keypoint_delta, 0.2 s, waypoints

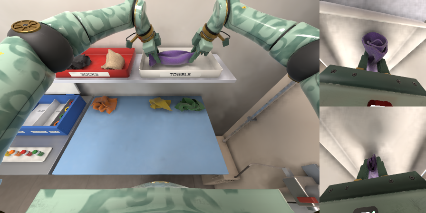R 161 260 545, -28 90 32, 0 33 -94, 23. L -7 259 541, 36 88 31, 0 -33 94, 24. Base. Head 0 50. Camera 1474, 0 77 64, 100 0 0

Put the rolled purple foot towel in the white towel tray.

R500511518500499500500497508 L500511518500499500500497508 B500500500 E500497
